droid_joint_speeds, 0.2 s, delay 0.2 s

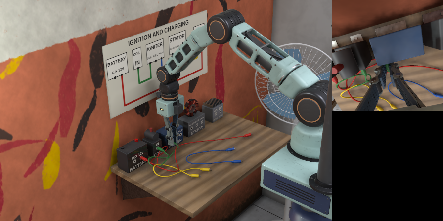R joints 0 58 -2 77 2 46 -3, 615 -11 52, -3 1 -100, 1 -100 -1, 10. Torso joints 412. Base. Camera -481 1093 986, 63 -62 -46, -72 -70 -5

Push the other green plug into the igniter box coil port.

[0.00, -0.06, 0.00, 0.07, 0.00, -0.01, 0.00, 0.80, 0.000, 0.000, 0.000, 0.00]
